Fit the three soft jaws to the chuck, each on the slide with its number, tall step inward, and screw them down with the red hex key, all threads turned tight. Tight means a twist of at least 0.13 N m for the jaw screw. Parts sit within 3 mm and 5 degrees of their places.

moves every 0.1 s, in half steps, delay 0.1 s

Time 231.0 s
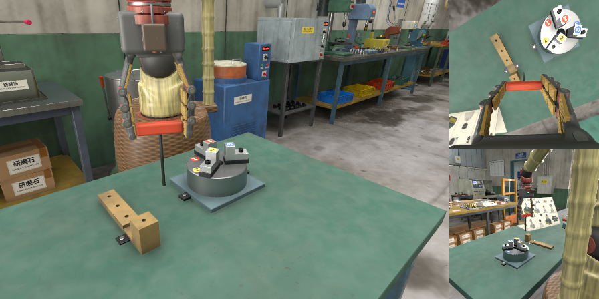C524 R471540367501600500593500538079e452433463

R468514459499414498500
R472520463499426498500
R480522477498452501500
R491518492498474501500
R498510501497488500500
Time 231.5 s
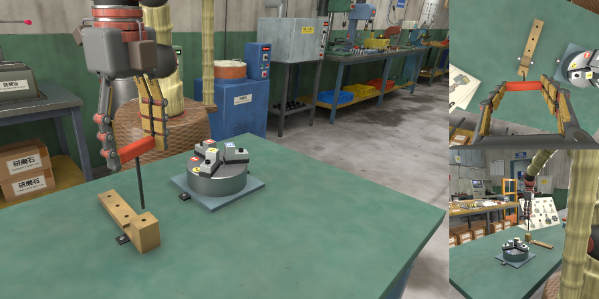C524 R464545356501600500546499589079e451438453

hold
R500496503
hold
hold
hold
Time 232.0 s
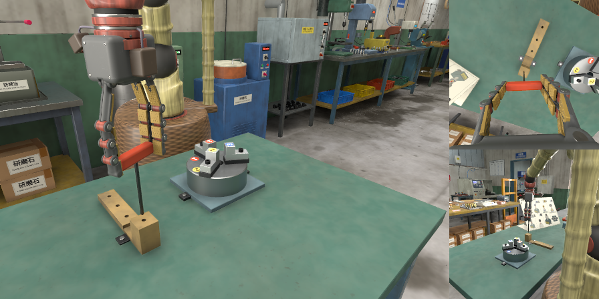C524 R464547356501600499541500591079e450439453

hold
R501496502
R501496502
hold
hold
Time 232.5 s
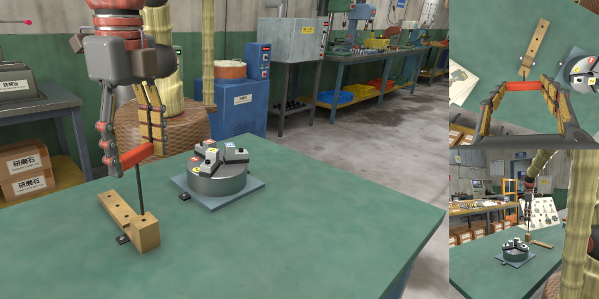C524 R464547356501600499541500591079e451439453

R500502503
R498508504
R498510504
R498508501
R498508501
R500508503
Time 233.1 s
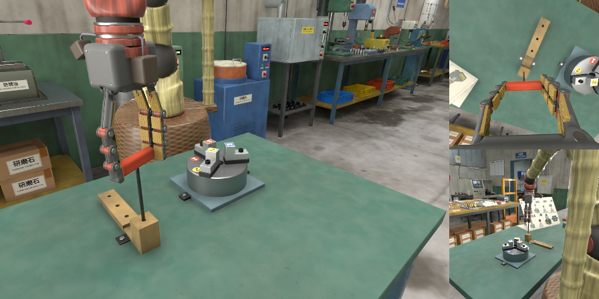C524 R464550356501600499541500591079e451439452

hold
hold
hold
R498496501
R498498501
R498512501
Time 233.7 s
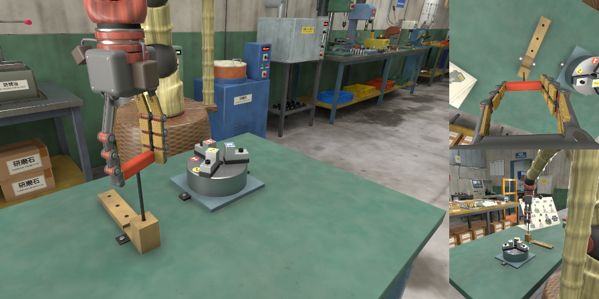C524 R464551356501600499541500591079e451440452

R500530503
R500542503
R500542503
R500536503
R500528503500500500523
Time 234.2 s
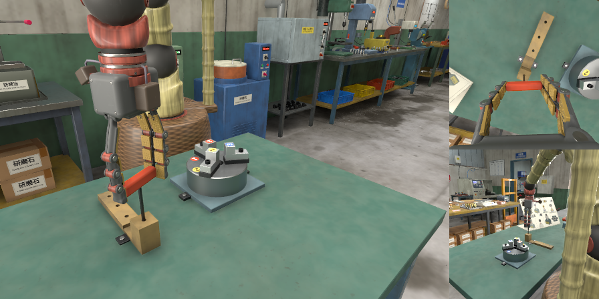C524 R464560356501600499541500591079e451443449

R500514503
hold
hold
hold
hold
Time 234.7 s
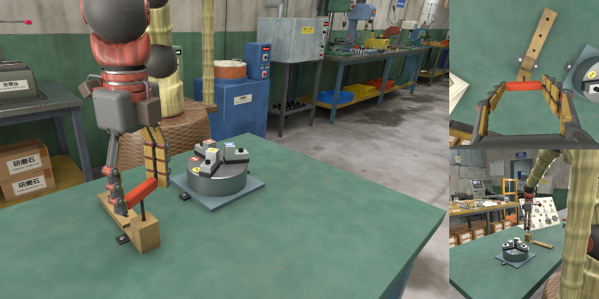C524 R464564356501600499541500591089e451444447

R498498501
hold
hold
hold
R500468503
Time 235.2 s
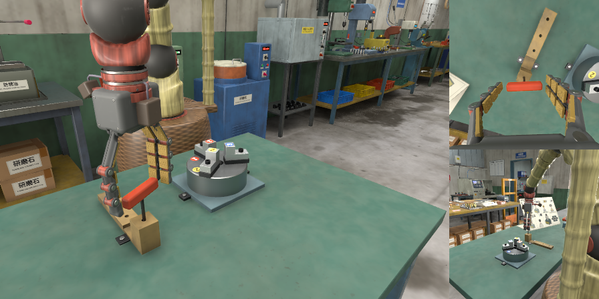C524 R464564356501600500541500591102e451444447

R500438503
R498416501
R498416501
R500426500
R498444501
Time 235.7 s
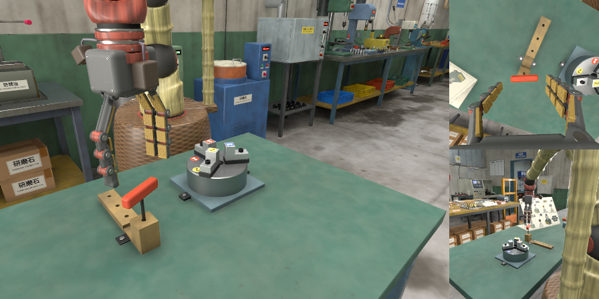C524 R464549356501600499541500591102e451439453

R498468501
hold
hold
hold
hold
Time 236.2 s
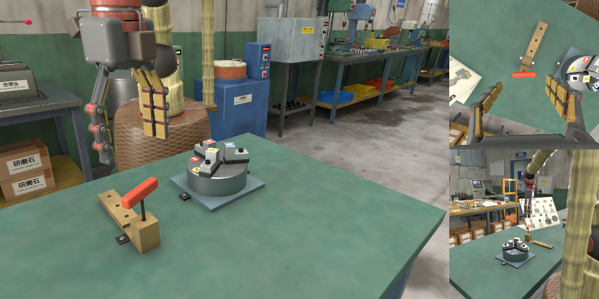C524 R464542356501600499541500591102e450438454

hold
hold
hold
hold
hold
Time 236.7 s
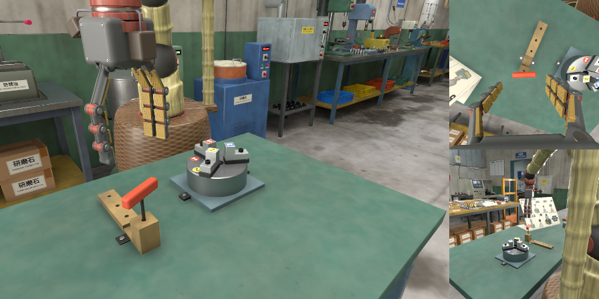C524 R464542356501600499541500591102e450438454

hold
hold
hold
hold
hold
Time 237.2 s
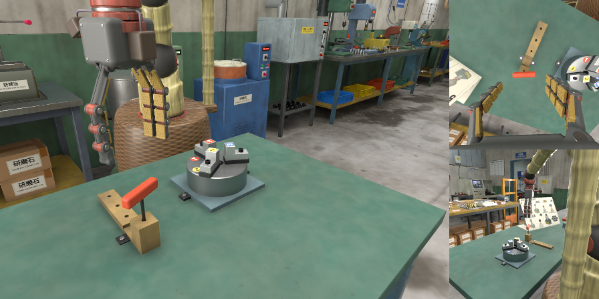C524 R464542356501600500541500591102e450438454

done
